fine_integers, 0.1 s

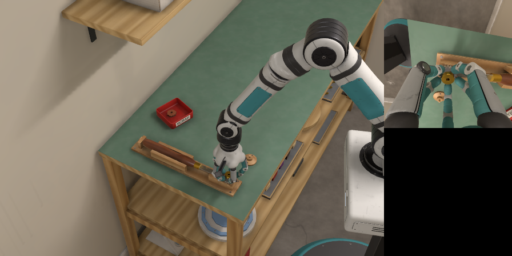R 522 -25 69, 0 0 -100, 42 -91 0, 32, tips 0 -24 147, 23 -7 147, 14 19 146, -14 20 147, -23 -7 146. Base. Camera 374 995 1393, 17 -66 -73, -98 -20 -5
52217,-2528,6924,30623,6794,-18,3219,0,-2417,14678,2287,-724,14677,1392,1934,14608,-1429,1963,14684,-2254,-702,14631,0,0,0

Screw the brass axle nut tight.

52196,-2530,6930,28303,13513,-17,3208,0,-2436,14686,2339,-750,14694,1405,1939,14605,-1468,1904,14606,-2320,-765,14664,-2,15,0
